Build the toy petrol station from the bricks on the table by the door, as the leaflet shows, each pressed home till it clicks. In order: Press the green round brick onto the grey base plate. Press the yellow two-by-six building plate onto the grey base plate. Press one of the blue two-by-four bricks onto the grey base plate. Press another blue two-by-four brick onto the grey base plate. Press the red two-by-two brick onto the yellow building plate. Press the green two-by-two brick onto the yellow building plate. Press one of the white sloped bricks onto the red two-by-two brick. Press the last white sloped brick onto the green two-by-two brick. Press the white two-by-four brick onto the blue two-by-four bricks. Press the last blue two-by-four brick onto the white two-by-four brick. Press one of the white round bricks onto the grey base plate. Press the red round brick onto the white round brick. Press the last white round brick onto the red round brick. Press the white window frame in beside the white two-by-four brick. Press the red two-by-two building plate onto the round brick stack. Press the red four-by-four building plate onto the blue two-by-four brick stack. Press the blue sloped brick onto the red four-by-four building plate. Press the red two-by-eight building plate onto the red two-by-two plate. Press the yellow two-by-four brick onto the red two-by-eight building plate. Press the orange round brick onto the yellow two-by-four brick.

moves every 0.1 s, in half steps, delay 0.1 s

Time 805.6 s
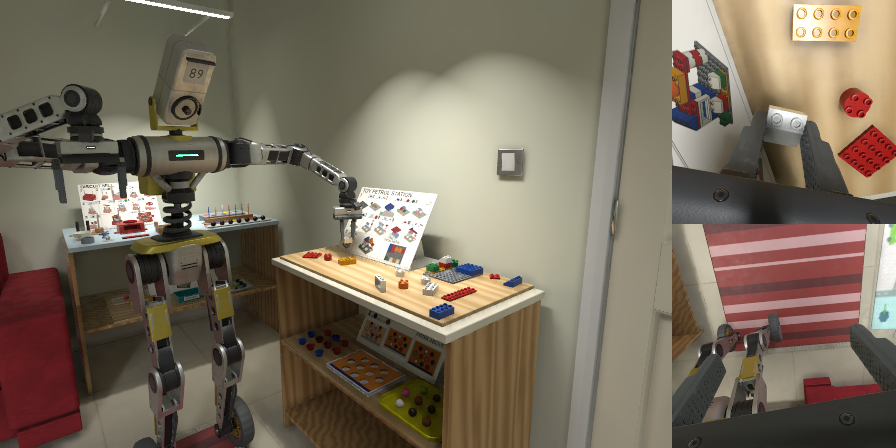C512 R364531473500600500430500429110e296500478 L511594640499600500401499483031e458509678

hold
hold
hold
B507500494
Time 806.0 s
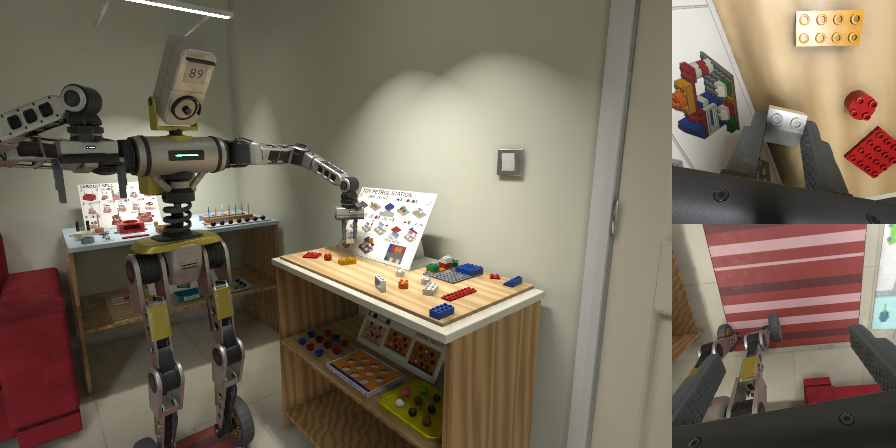C512 R364531473500600500430500429110e296500478 L511594640500600500401500484031e458509679

B518500484
B532499473
L503500494 B543498463
R500502496 L503500496 B553498455
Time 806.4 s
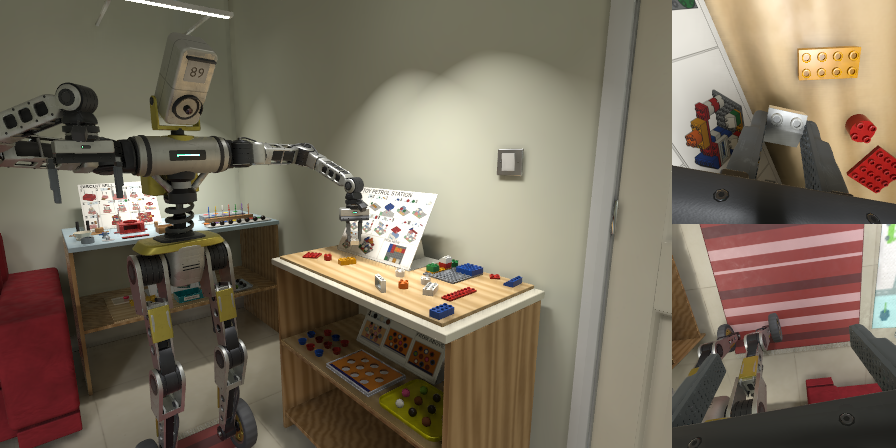C512 R363531466500600500426500433110e296500475 L520594625500600500401500489031e472509663

B559498449
B563497445
L500500498 B564496444
B563497445
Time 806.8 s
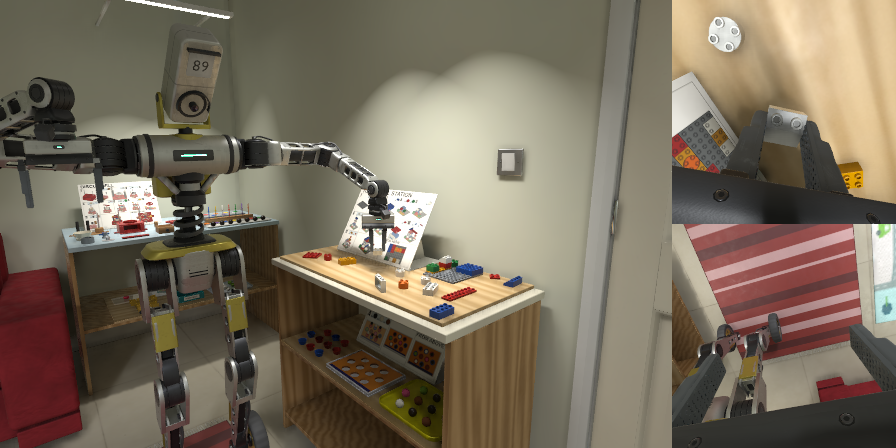C512 R360531448500600500416500445110e295500467 L540594580500600500400500505031e499509623

B558497450
B550498456
B540498465
B529499474
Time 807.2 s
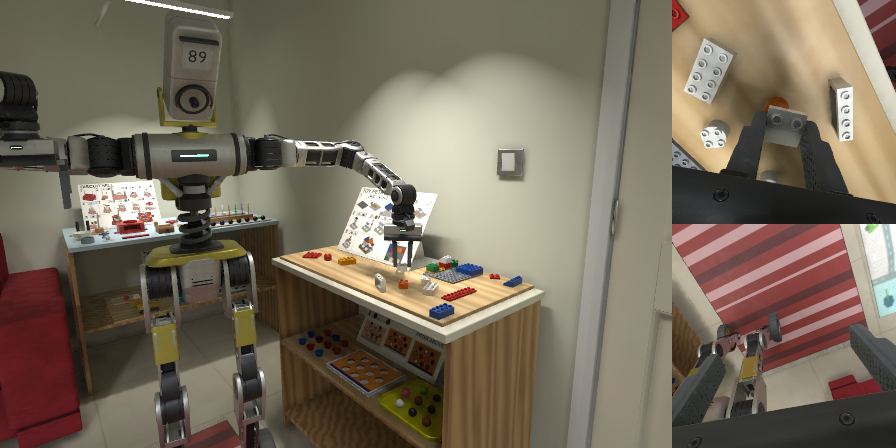C512 R355531431500600500409500458110e293500460 L552594536500600500402500519031e517509588

L498500504 B516500485
R502498504 L501500506 B507500497
B507500509
B515500520
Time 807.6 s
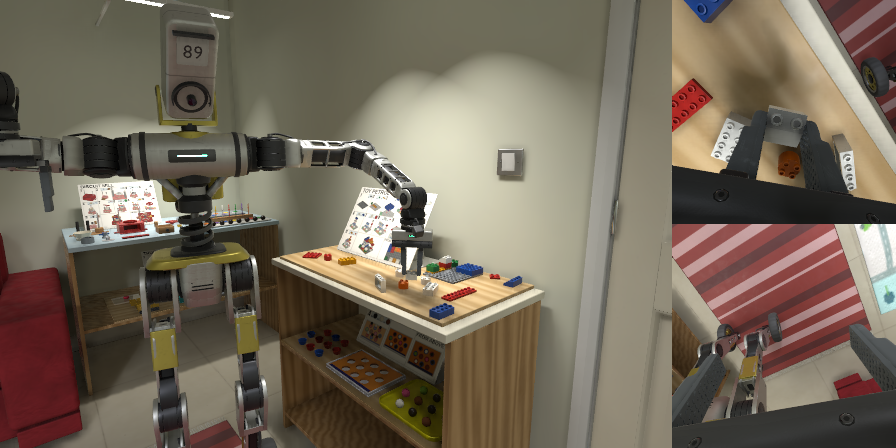C512 R354531426500600500408500461110e294500456 L554594525500600500402500522031e519509581

R502502496 B525501531
R503502494 L502502498 B534502541
B542502550
L500502502 B549502558
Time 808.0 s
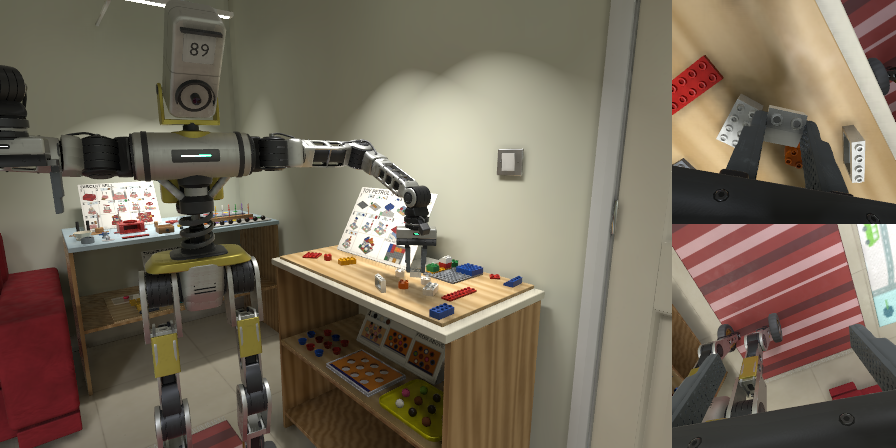C512 R367531415500600500411500454110e305500441 L558594530500600500401500514031e519509583

R502502498 B555503565
L500500500 B559504571
B563504576
L500502502 B565505579
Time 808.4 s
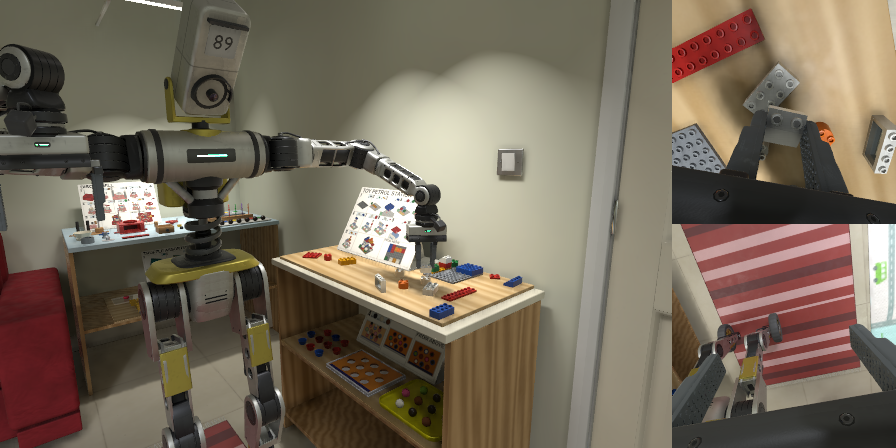C512 R408531389500600500424500436110e346500396 L569594543500600500400500492031e519509587

R502500500 B566505580
B566505580
L500500502 B565505579
B562505576
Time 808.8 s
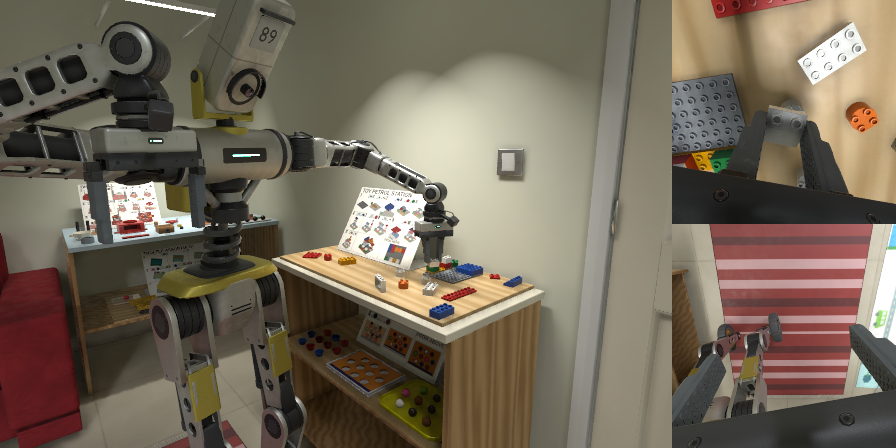C512 R451531373500600500439500421110e383500370 L577594557500600500404500472031e519509589

B559504572
R498498502 B554503566
L500500500 B548503559
B541502550
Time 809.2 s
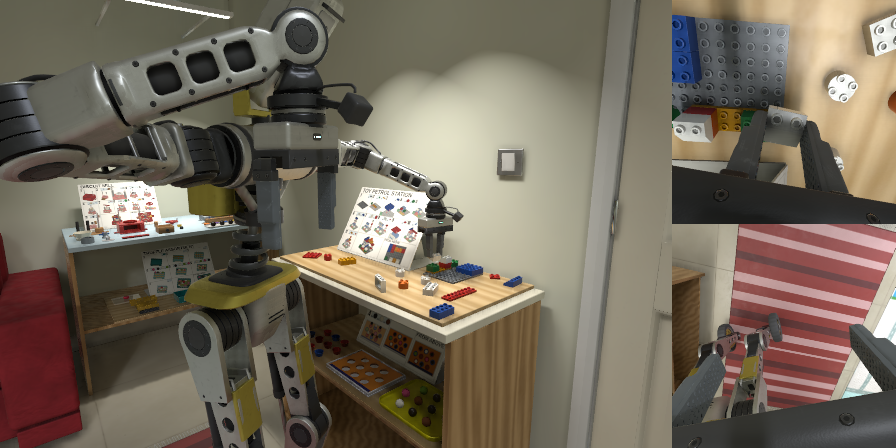C512 R503531366500600500459500409110e442500347 L581594575500600500413500450031e517509593

L500500500 B533501541
R496500500 B525500531
B517500520
L500500500 B508500509
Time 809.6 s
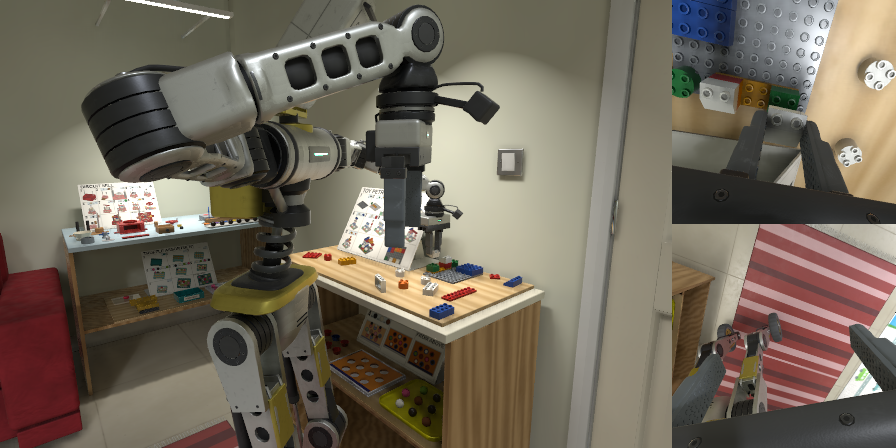C512 R528531368500600500470500405110e466500342 L582594584500600500420500440031e517509594

R496500498
hold
L500498498
hold
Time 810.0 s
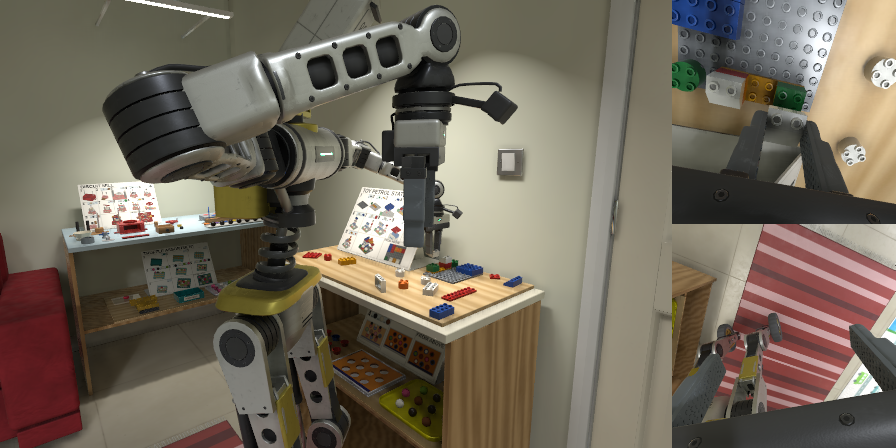C512 R529531368500600500470500405110e466500341 L582594584500600500420500440031e517509594

hold
hold
L498500500496500497500
L498500498491500493500
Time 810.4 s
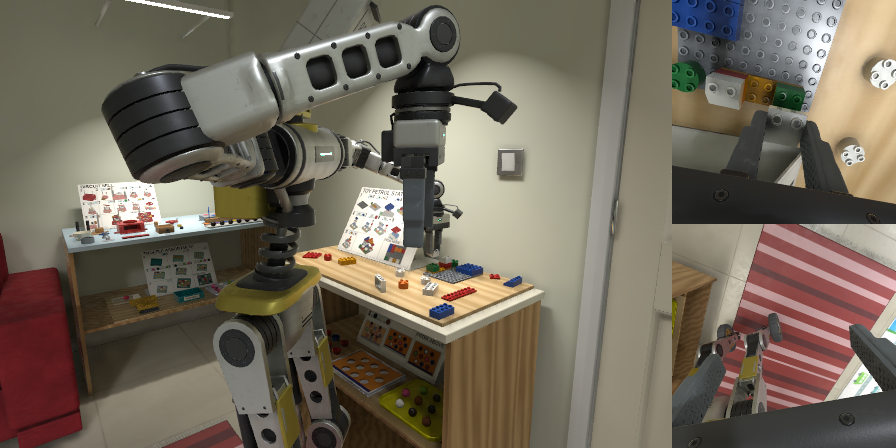C512 R529531368500600500470500404110e466500341 L582594584500600500420500440031e517509594

L498504496487500490500
L498508496482500486500
L500512496478502485500
L502512496478502485500
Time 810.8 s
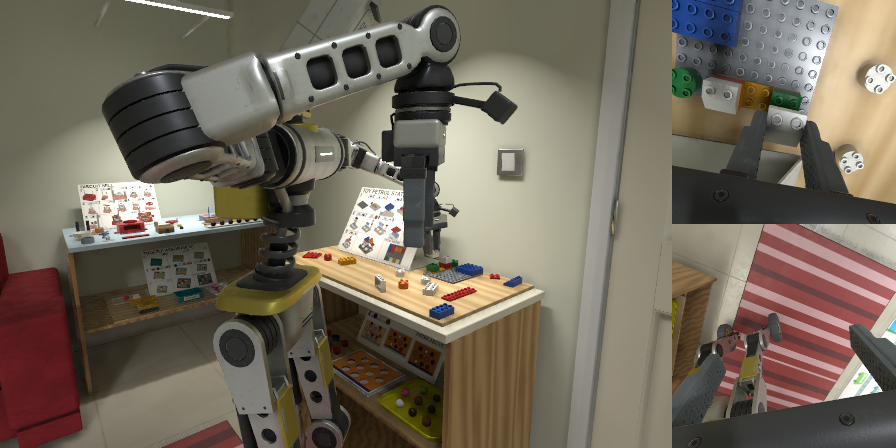C512 R529531368500600500470500404110e466500341 L582595583508599488420500440031e512510595

L503514496482500486500
L503516496487500490500
L502516498493500495500
L500514500
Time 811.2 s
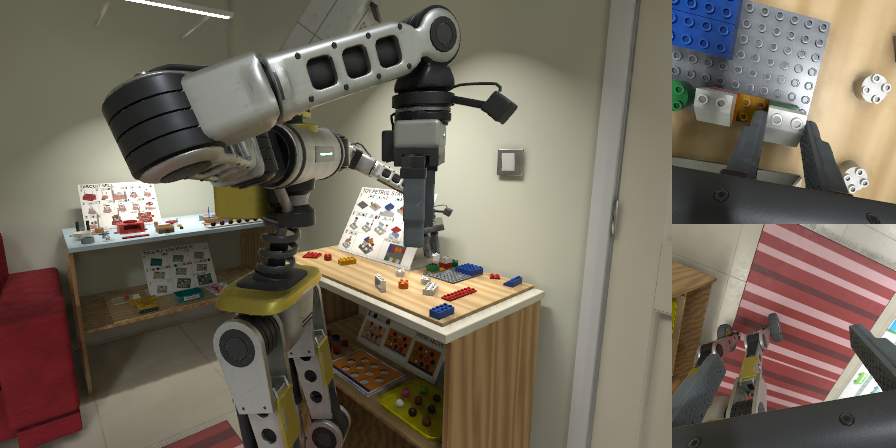C512 R529531368500600500470500404110e466500341 L582598582517596477420500441031e511510595

L500510500
hold
hold
hold
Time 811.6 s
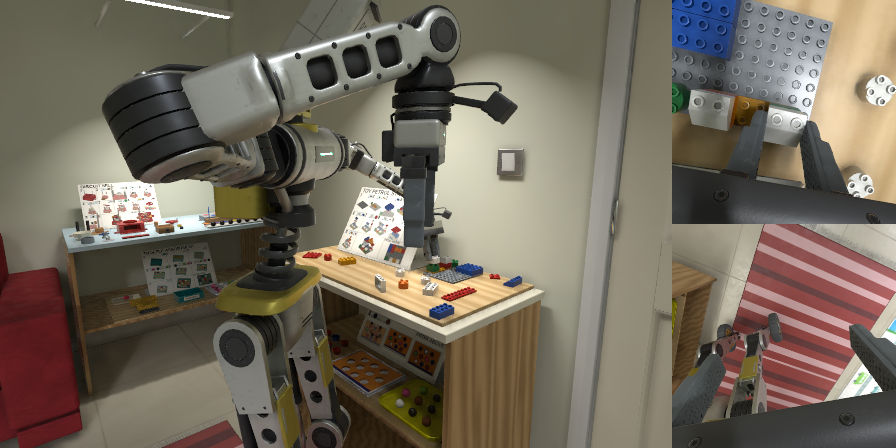C512 R529531368500600500470500404110e466500341 L582600582517596476420500441031e511510595

hold
hold
L498500498
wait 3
L502506500
L502512502500498500500
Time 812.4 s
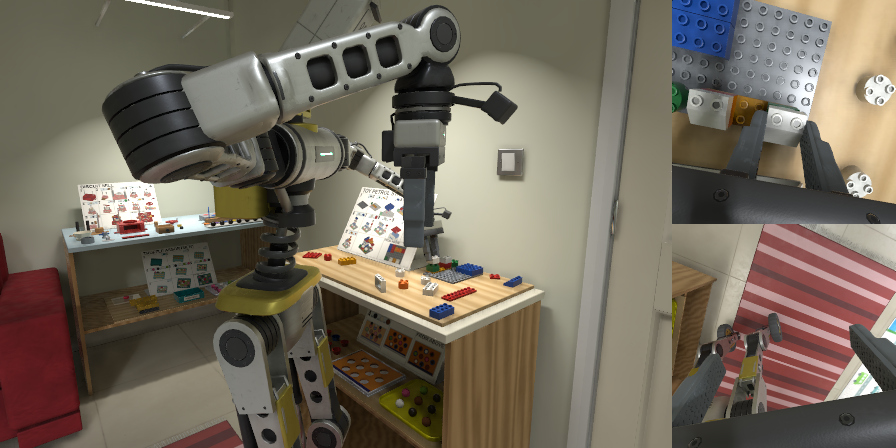C512 R529531368500600500470500404110e466500341 L582600582517596476420500441031e511510595

L502510502
L502506502
L500512502
L500520502
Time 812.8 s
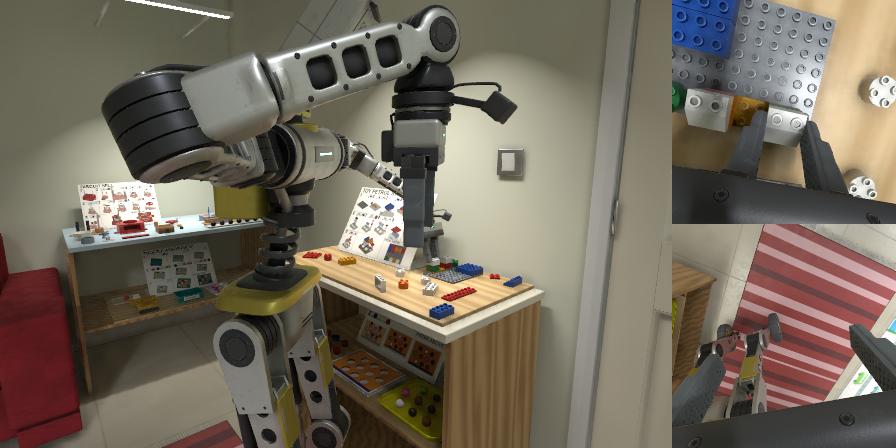C512 R529531368500600500470500404110e466500341 L582602582517596476420499440031e513510595

L500520502
hold
L500516502
hold
L500514502
L500508500
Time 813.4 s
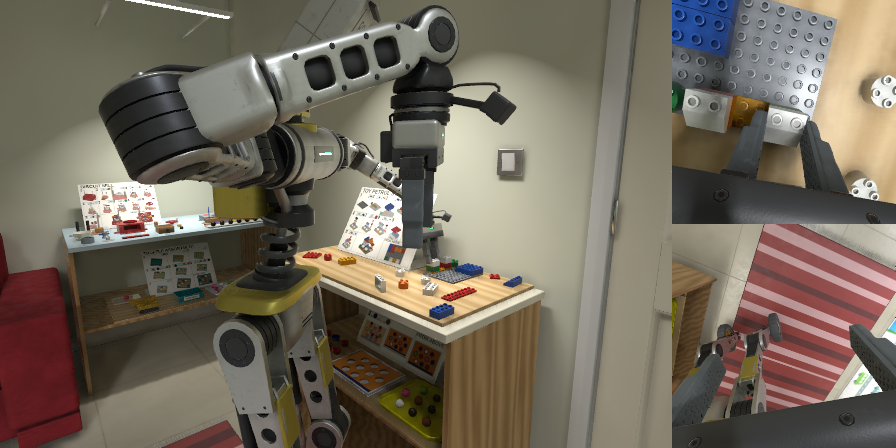C512 R529531367500600500470500404110e466500341 L582602582517596476420500440031e513510595

L500500500500500500510
hold
L500498500
hold
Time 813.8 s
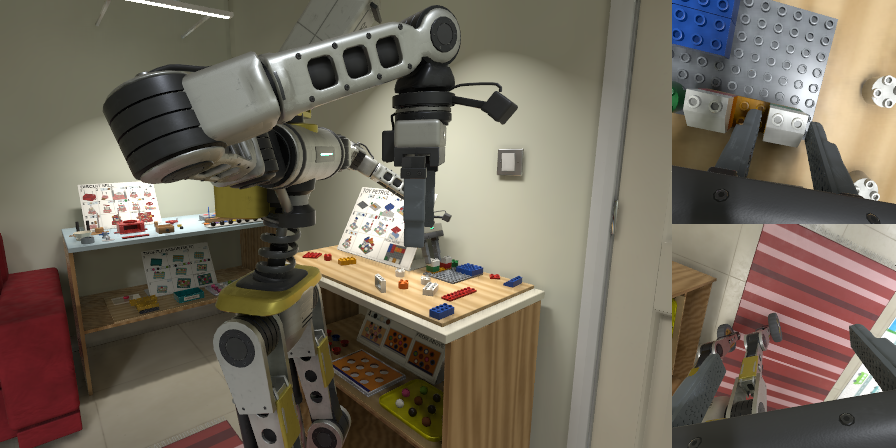C512 R529531368500600500470500404110e466500341 L583602582517596476420500440041e513510595

L500496500
L500480500
L500462498502496500500
L499456488504474503500
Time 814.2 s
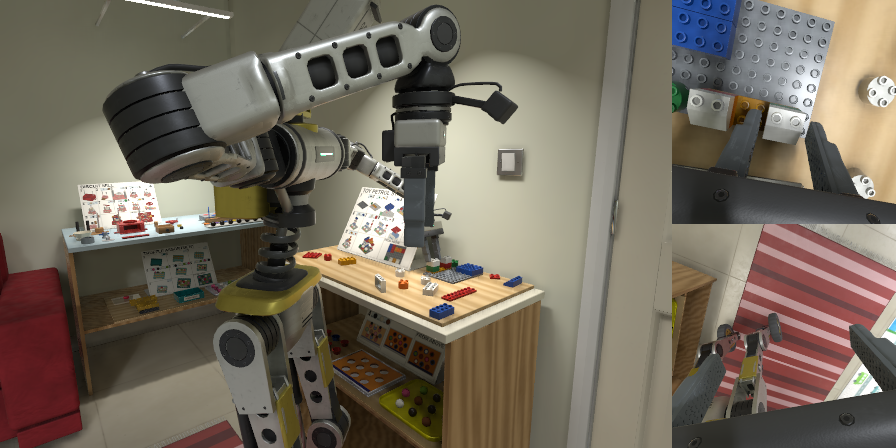C512 R529531368500600500470500404110e466500341 L582598582518596477421500439041e510510595

L495460476505452505500
L492470463505438507500
L488480451505432509506
L487488443503428510500
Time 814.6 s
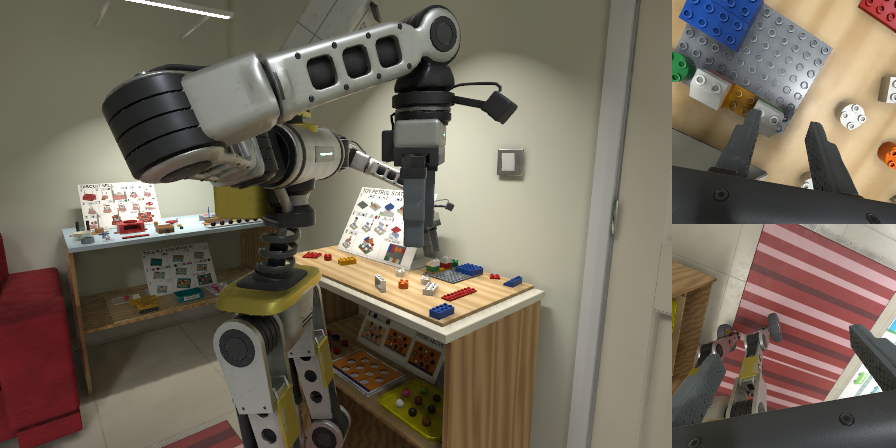C512 R529531368500600500470500404110e466500341 L581591575520597489452500412041e506508596

L487494441503428510500e518502496
L487496441501428512500e528506497
L485498441499428512500
L485500439499428510500
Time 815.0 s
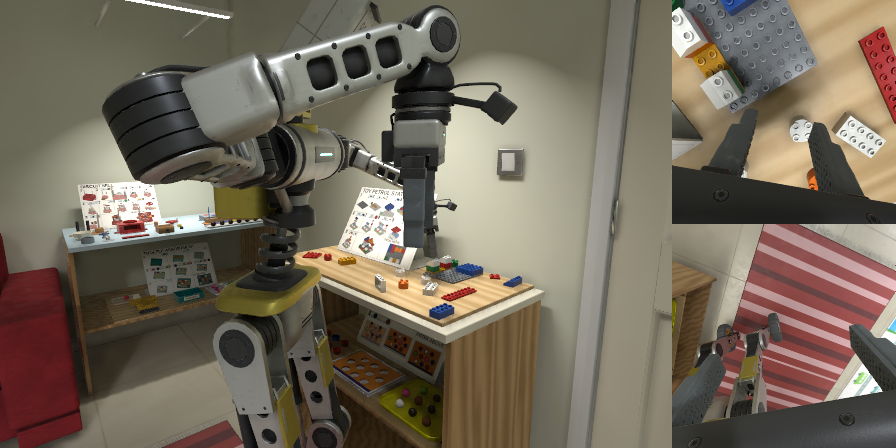C512 R529531368500600500470500404110e466500341 L578590562515599500502500400047e511508595

L483502440499428510500
L482502438495428511500
L484504437493428511500
L484508437493428509500
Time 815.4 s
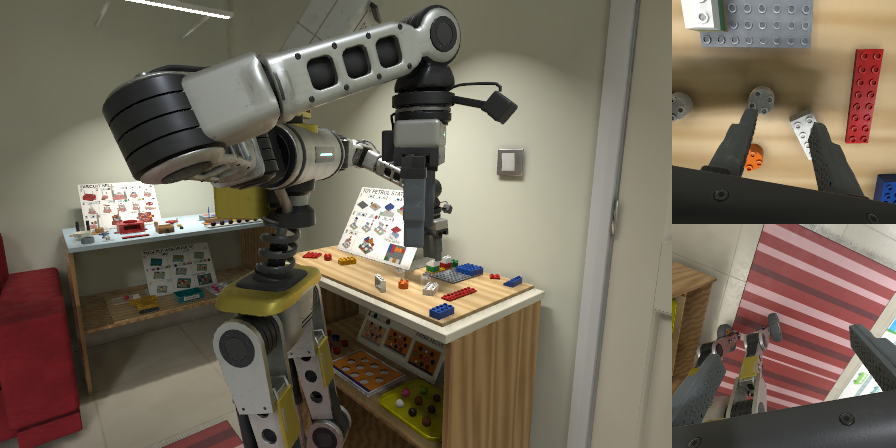C512 R529531368500600500470500404110e466500341 L574590549506600503552500415047e521509593

L485512441493430509500
L488518453493440507500
L492522467495454505500
L496522482496472502500
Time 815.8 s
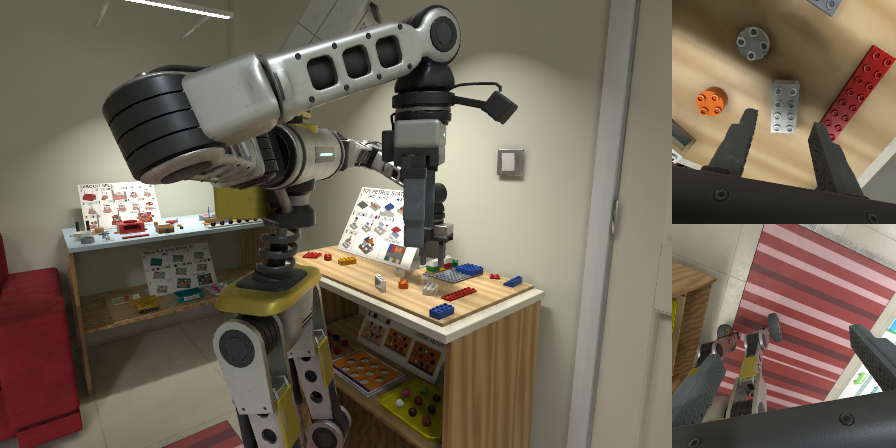C512 R529531368500600500470500404110e466500341 L571594539500600501584500445047e529510590

L499518494498488500500
L500512500
hold
hold
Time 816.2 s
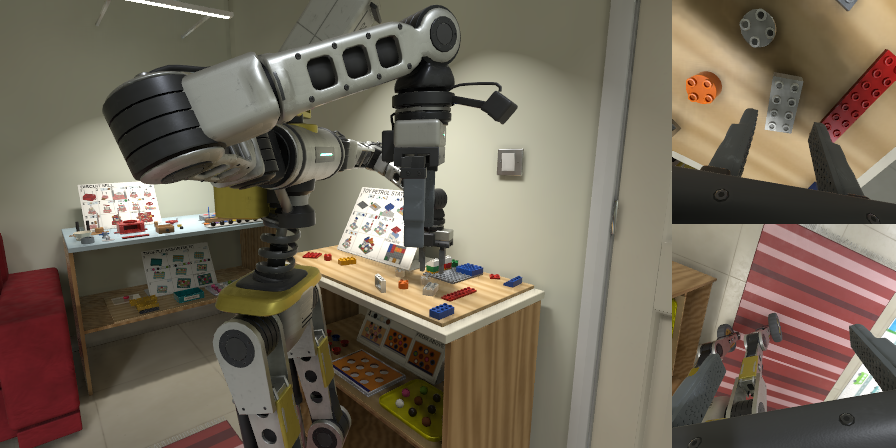C512 R529531368500600500470500404110e466500341 L571597538500600500586500450047e530511589

hold
L498516500500498500500
L498534500500494500500e517500494
L498544498500494500500
L502542498500494500500
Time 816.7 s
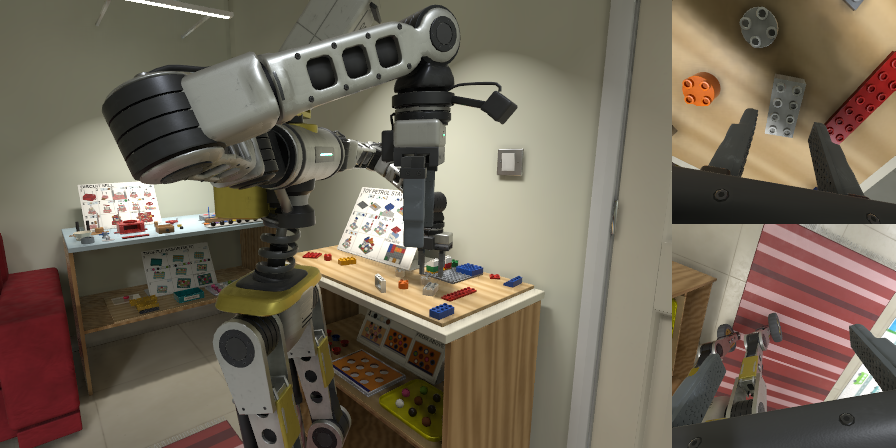C512 R529531368500600500470500404110e466500341 L571601538500600500588500452047e533511588

L498542498
L500536500
L500524500
L500514500
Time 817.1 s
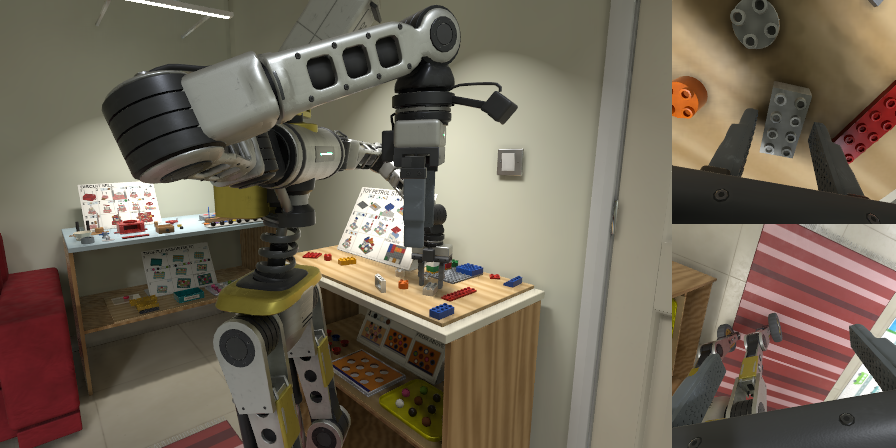C512 R529531368500600500470500404110e466500341 L571610538500600500589500454047e536513586

hold
hold
L500500500500500500460
L500500500500500500460
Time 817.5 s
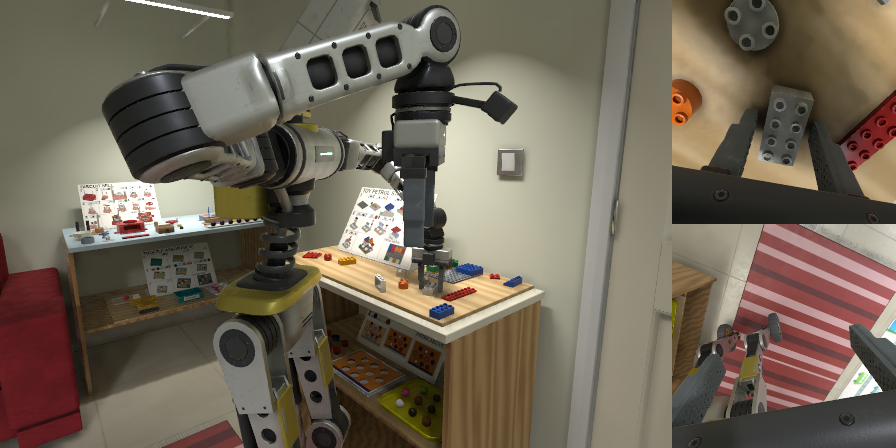C512 R529531368500600500470500404110e466500341 L571611538500600500589500454047e537513585

L500500500500500500460
L500500502500500500490
L500496502500500500490
L500480502500502500490
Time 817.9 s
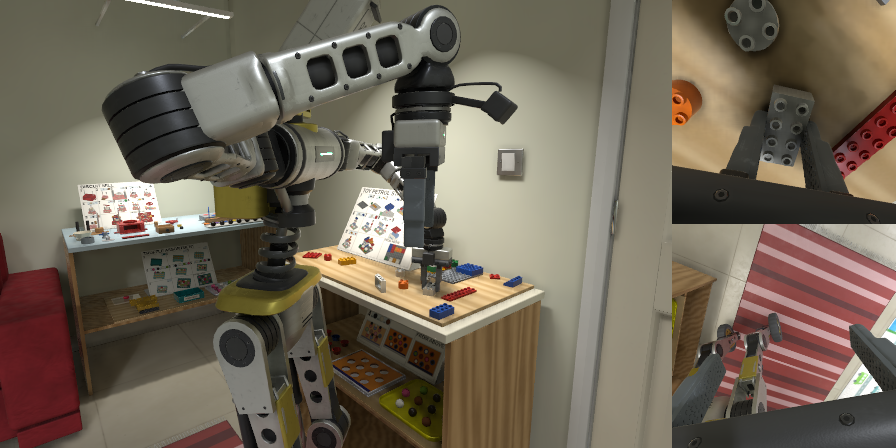C512 R529531368500600500470500404110e466500341 L571611538500600500589500454031e537513585

L506462503500506500500
L522446519500510500500
L543440537500516500500
L561450555500520500500
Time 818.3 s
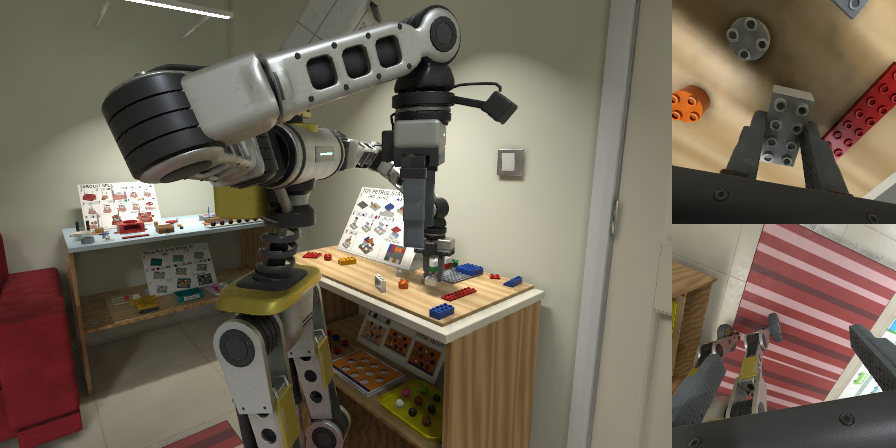C512 R529531368500600500470500404110e466500341 L576600542500600500585500447031e532511588

L574464566500520500500
L581476573500522500500
L585484574500522500500
L583492575502522500500
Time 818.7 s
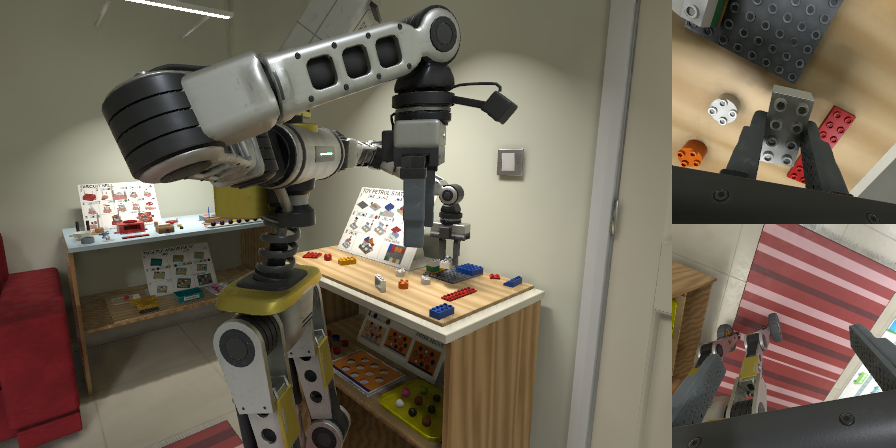C512 R529531368500600500470500404110e466500341 L592594557499600499576500435031e534510587

L583498575502522498500e542498477
L583504575502524498500
L583510573500522498500
L561526557500518500500
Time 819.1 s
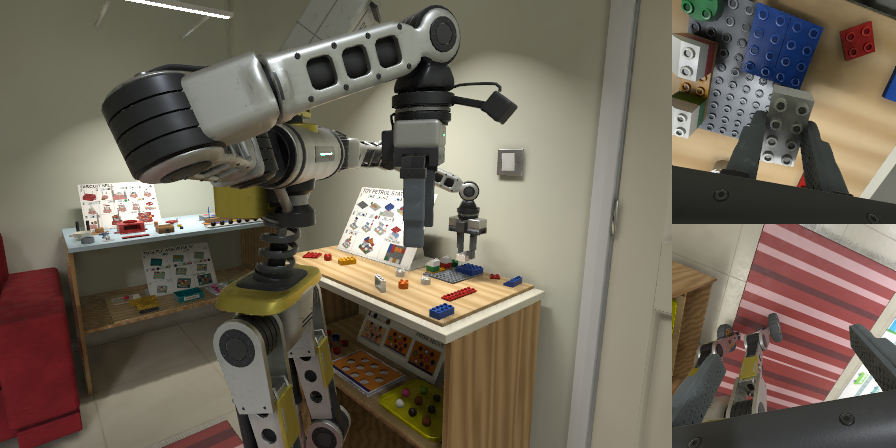C512 R529531368500600500470500404110e466500341 L610595573500600499564500423031e545511580

L541536537502514498500
L519534520
L507524507
L500512500
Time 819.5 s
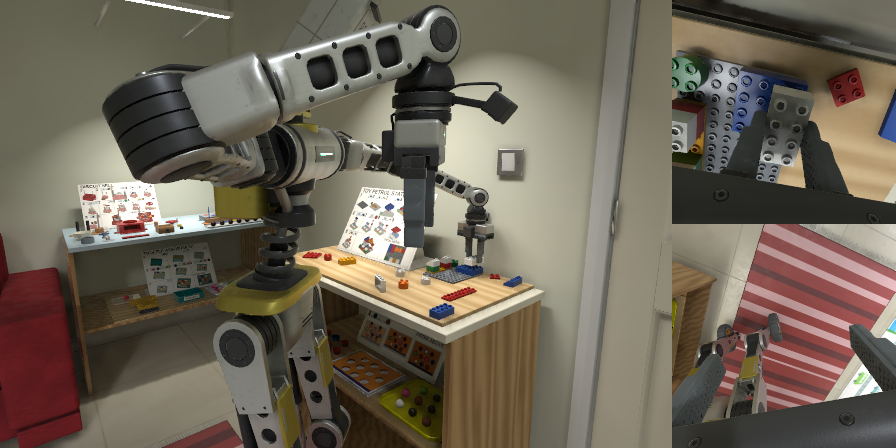C512 R529531368500600500470500404110e466500341 L616601578500600500559500419031e550516575

hold
hold
hold
L500508500500500502500
L500514500
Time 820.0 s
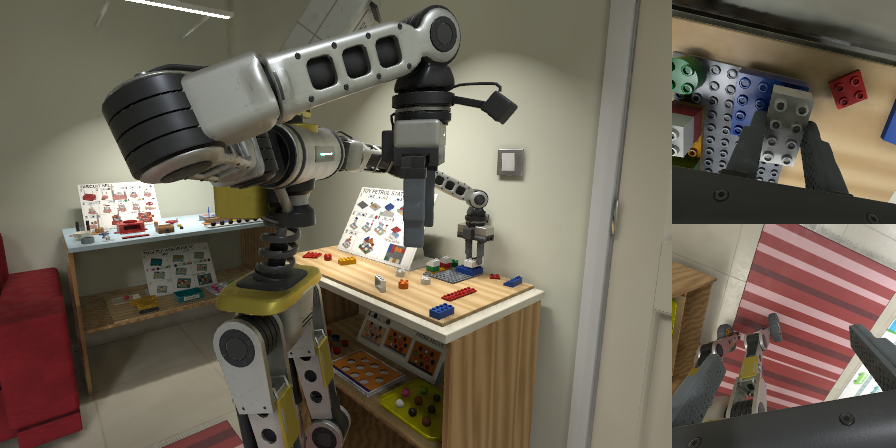C512 R529531368500600500470500404110e466500341 L616602578500600500559500419031e551516574

L502512500500500502500
L502508502
L502510502
L500516500
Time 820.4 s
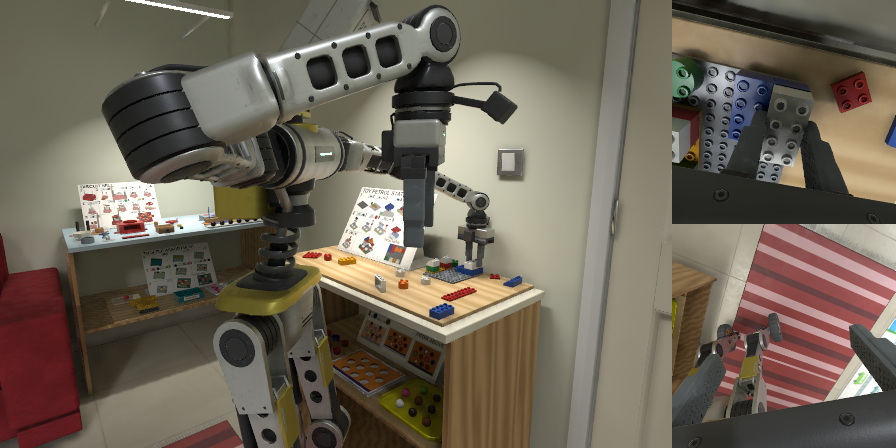C512 R529531368500600500470500404110e466500341 L616604578499600500559500419031e552517573

L500522500
L500526500
L500528500
hold
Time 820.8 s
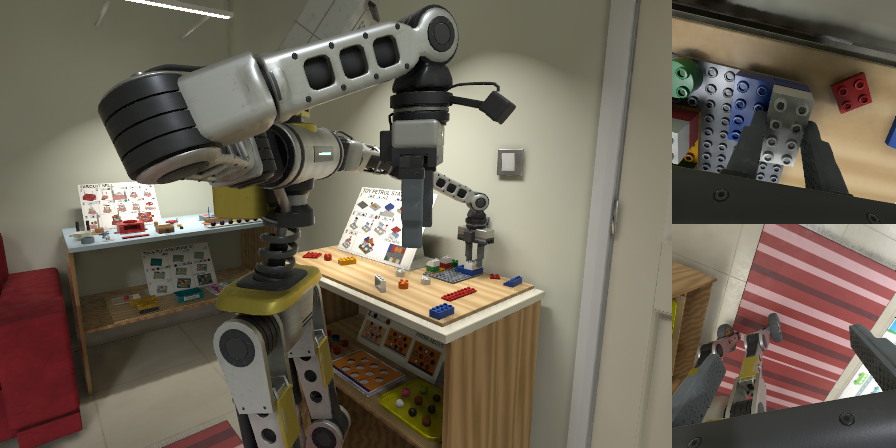C512 R528531367500600500470500404110e466500341 L616604578499600500559500420031e552518572

hold
L500512500
L500502500500500500510
L500500500
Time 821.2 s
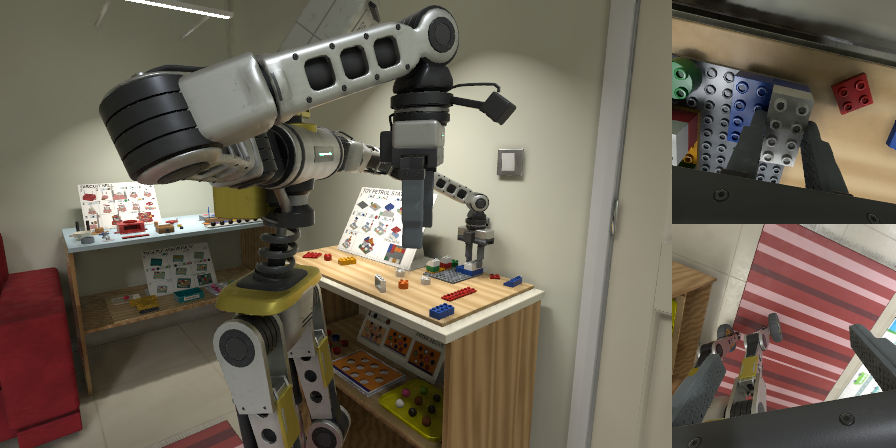C512 R529531368500600500470500404110e466500341 L616604578499600500559500420036e551518573

hold
hold
L500496500
L500478500
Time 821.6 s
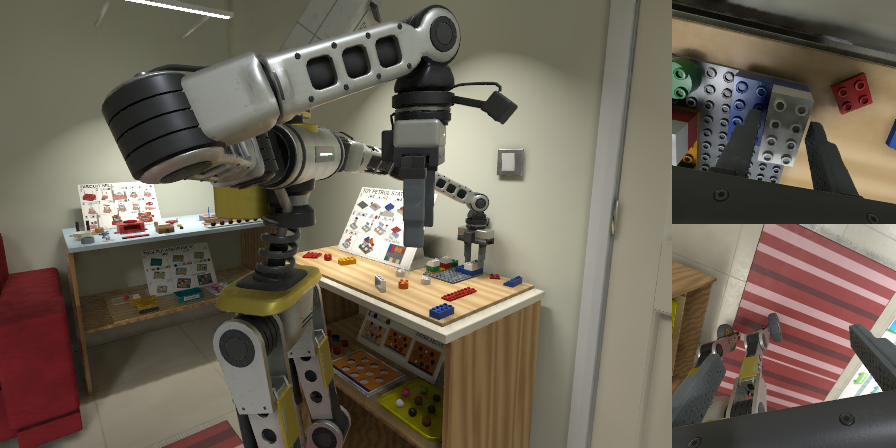C512 R529531368500600500470500404110e466500341 L616604578499600500559500419041e551518573

L498460496
L482454468
L464460436e466464534
L449474411500498502500e465470530
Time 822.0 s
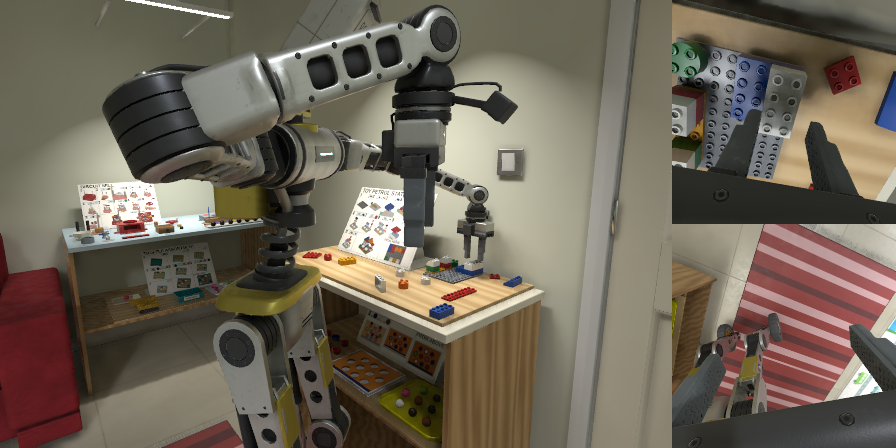C512 R529531368500600500470500404110e466500341 L612596571500600500559500419041e546512579

L441488398500498502506e472486521
L439496393e482492514
L439500393500498500500e495494505
L439502393
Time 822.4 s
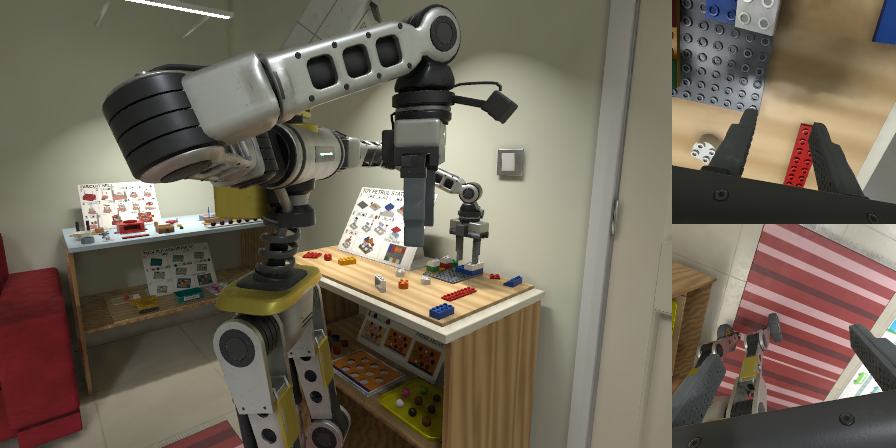C512 R529531368500600500470500404110e466500341 L599594549500600501560501420047e543509582

L441500392498498500500
L441500392
L439500391
L439502393e540502465
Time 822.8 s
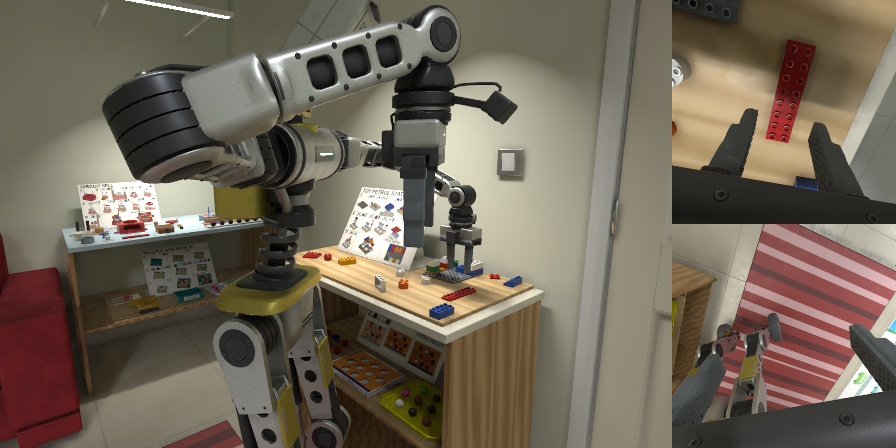C512 R529531368500600500470500404110e466500341 L586594526500600500561500421047e546510579

L441504392500498500500e549502454
L441512394e554510443
L441520398e553514439
L454530419498498500500
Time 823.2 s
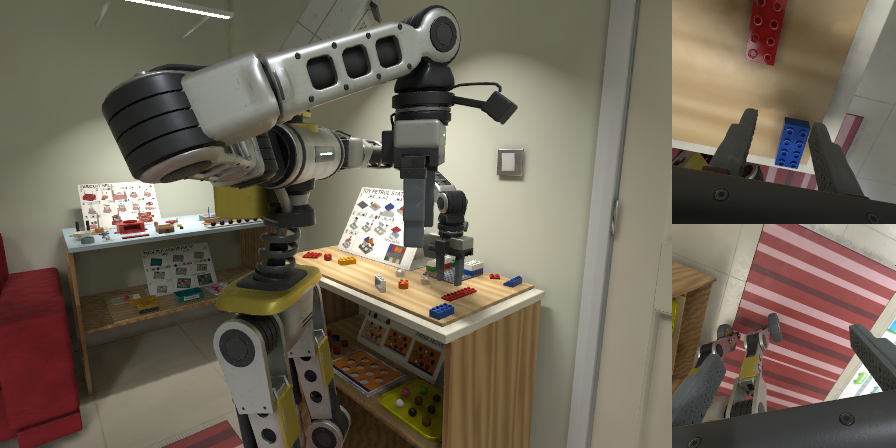C512 R529531368500600500470500404110e466500341 L573596504500600501562500421047e557512567

L469538443
L485534472
L495524491
L500512498
